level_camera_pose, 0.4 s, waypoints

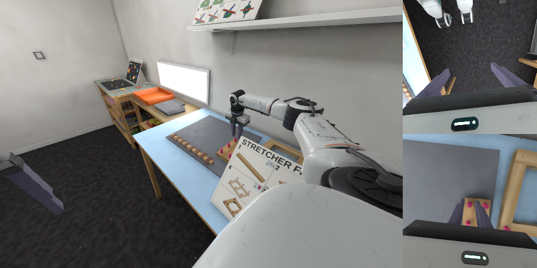R 215 478 665, 15 98 14, 67 0 -74, 32. L -331 265 84, 0 100 0, -71 0 -71, 128. Base. Head -45 35. Camera 1352, 0 57 82, 100 0 0
R554619416515598514567500426032 L417566271500600500429500429128 B500500500 E500500

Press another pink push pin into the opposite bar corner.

R554626416515598515568500427032
